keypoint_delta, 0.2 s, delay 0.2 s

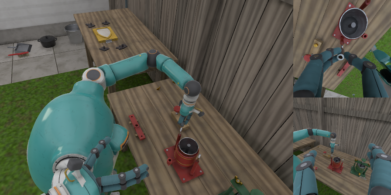R -40 458 257, 72 10 69, 69 -21 -69, 126, tips 0 -75 146, 12 74 147, -12 74 147. L 225 790 640, 0 100 0, -61 0 -79, 7, tips 0 12 145, 12 -10 146, -12 -13 147. Base. Camera 1794, 3 70 72, 100 -5 0

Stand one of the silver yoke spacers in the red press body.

R500500500 L500505499505500506496500496t500491496i500507498m500511496 B500500500
